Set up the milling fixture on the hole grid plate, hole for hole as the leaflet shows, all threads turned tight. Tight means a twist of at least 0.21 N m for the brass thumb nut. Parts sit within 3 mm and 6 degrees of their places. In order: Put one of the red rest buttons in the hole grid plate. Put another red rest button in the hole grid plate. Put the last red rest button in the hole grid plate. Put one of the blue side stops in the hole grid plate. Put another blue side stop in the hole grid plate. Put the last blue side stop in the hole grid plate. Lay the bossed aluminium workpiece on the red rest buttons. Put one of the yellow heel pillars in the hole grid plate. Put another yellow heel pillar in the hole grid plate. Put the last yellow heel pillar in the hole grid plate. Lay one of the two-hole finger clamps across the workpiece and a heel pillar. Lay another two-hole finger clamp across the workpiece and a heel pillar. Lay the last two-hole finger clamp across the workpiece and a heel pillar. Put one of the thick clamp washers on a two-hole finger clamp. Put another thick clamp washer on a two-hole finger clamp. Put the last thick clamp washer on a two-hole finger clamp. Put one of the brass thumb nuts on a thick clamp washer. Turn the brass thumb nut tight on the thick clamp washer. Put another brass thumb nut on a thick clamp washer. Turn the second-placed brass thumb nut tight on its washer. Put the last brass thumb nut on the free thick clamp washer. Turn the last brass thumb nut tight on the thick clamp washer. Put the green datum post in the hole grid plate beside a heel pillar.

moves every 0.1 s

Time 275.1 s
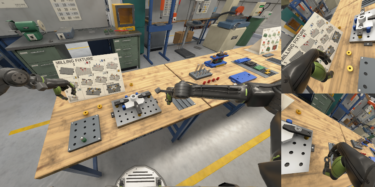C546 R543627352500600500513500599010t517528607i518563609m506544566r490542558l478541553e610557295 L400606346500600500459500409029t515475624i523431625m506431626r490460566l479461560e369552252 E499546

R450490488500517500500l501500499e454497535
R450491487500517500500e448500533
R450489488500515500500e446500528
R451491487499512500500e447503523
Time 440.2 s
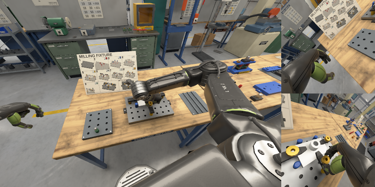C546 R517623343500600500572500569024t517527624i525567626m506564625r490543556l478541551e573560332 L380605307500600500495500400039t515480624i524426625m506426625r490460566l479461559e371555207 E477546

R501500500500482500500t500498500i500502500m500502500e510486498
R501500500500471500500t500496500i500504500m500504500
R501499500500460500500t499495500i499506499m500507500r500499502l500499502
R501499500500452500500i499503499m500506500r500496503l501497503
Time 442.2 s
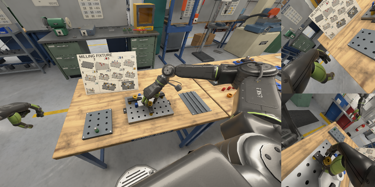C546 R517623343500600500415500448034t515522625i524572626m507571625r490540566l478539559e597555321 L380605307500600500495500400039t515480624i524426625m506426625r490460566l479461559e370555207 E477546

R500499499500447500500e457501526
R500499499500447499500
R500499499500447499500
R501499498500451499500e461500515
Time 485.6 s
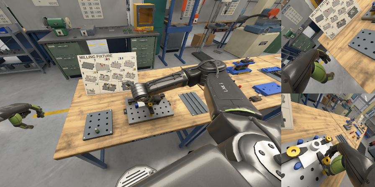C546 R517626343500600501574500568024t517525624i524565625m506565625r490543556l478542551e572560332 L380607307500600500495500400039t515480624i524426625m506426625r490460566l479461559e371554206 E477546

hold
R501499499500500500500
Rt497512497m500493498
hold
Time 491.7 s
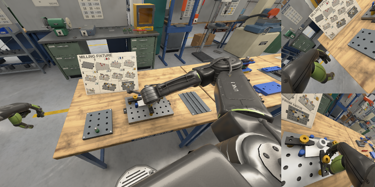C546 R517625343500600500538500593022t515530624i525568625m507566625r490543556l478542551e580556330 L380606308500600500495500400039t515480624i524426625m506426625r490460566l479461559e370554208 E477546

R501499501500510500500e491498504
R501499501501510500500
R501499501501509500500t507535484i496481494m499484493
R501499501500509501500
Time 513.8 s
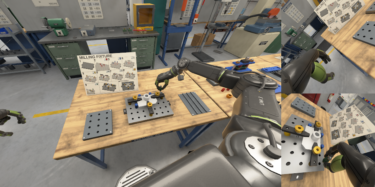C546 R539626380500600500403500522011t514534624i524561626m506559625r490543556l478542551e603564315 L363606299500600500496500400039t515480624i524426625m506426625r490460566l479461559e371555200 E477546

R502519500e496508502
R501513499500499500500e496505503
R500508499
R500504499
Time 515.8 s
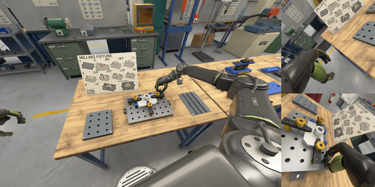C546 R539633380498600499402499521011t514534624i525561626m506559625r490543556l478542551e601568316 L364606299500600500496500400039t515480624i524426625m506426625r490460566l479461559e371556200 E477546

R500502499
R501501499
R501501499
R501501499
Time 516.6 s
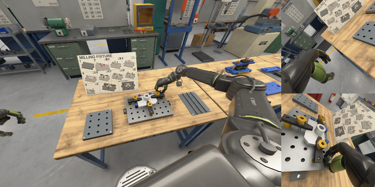C546 R539636380499600499402499521011t514534624i525561626m506559625r490543556l478542551e601569316 L364606299500600500496500400039t515480624i524426625m506426625r490460566l479461559e371556200 E477546

R500503499
hold
hold
R500499499t503515495i497490496m500495497
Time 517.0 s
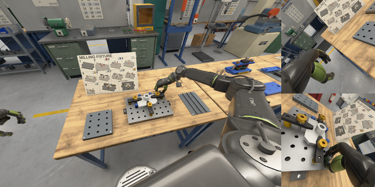C546 R539637380499600499402499521011t514534624i525561626m506559625r490543556l478542551e601569317 L363606299500600500496500400039t515480624i524426625m506426625r490460566l479461559e371556200 E477546

Rt501505499i499496499m500498499
Rt500499500i500501500m500501500
Rt500497500i501503500m500503500
Rt500496500i500505500m500505500
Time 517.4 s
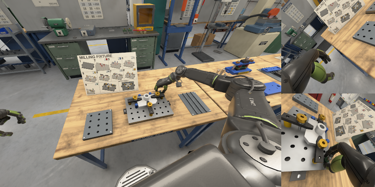C546 R539637380499600499402499521015t514532625i525562626m506560625r490543556l478542551e601569317 L363606299500600500496500400039t515480624i524426625m506426625r490460566l479461559e371556200 E477546

Rt501493499i499508499m500509500r500498503l501498502
Ri499505500m500506501r500499503l501497503
Rt501497500i499502500r500498506l500498505
R501497499r500499504
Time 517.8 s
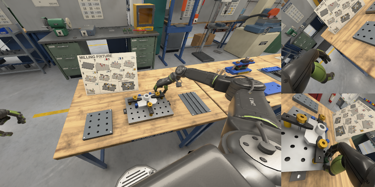C546 R539637380499600499402499521028t515525624i524569626m506568626r490542559l479539554e601569317 L364606300500600500496500400039t515480624i524426625m506426625r490460566l479461559e371556200 E477546

R501490499501500499500l500500502
R501481499r500500502l501500502
R500476499501500499500r500500502
R502473500r500500502
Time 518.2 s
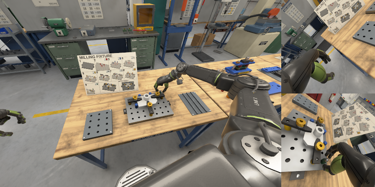C546 R539631380500600500402500521027t515526625i524568626m506568626r490541563l479539557e602567316 L364606299500600500496500400039t515480624i524426625m506426625r490460566l479461559e371556200 E477546

R508474501500505500500r500500502l500500502
R517475504500511500500r500500502
R529477507500513500500
R539478510500514500500r500499501
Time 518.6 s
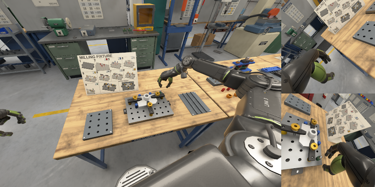C546 R546620382500600500406500534027t515526625i524568626m506568626r490541565l479539559e607563312 L364606299500600500496500400039t515480624i524426625m506426625r490460566l479461559e371556200 E477546

R545480512500514500500
R546482512500514500500
R546484513500515500500
R545484513500515500500e507492493
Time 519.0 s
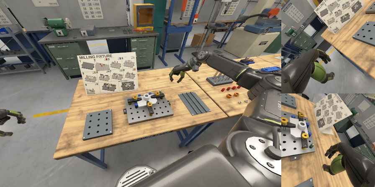C546 R566612389500600500416500554027t515526625i524568626m506568626r490540566l479539559e612561307 L363606300500600500496500400039t515480624i524426625m506426625r490460566l479461559e371556200 E477546

R540486511500512500500
R532489508500508500500
R523492505500505500500
R515494503500504500500
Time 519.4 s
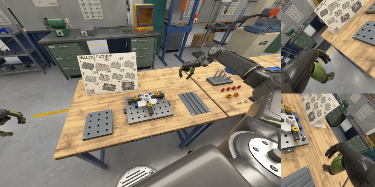C546 R580608393500600500424500565027t515526625i524568626m506568626r490540566l479539559e613559305 L363606300500600500496500400039t515480624i524426625m506426625r490460566l479461559e371556200 E477546

R509495502
R506496501
R503498500
hold
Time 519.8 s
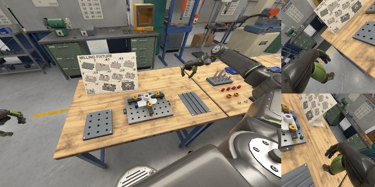C546 R584607394500600500425500566027t515526625i524568626m506568626r490540566l479539559e613559306 L363606300500600500496500400039t515480624i524426625m506426625r490460566l479461559e371556200 E477546

hold
hold
hold
hold
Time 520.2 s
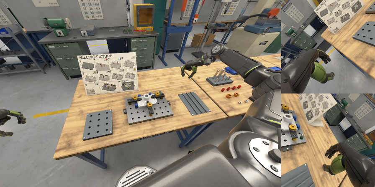C546 R584607394500600500425500566027t515526625i524568626m506568626r490540566l479539559e613559306 L363606300500600500496500400039t515480624i524426625m506426625r490460566l479461559e371556200 E477546

hold
hold
hold
hold
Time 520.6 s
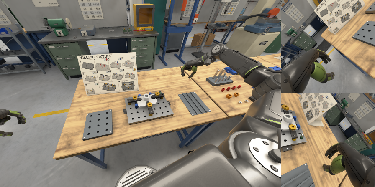C546 R584607394500600500425500566027t515526625i524568626m506568626r490540566l479539559e613559306 L363606300500600500496500400039t515480624i524426625m506426625r490460566l479461559e371556200 E477546

done
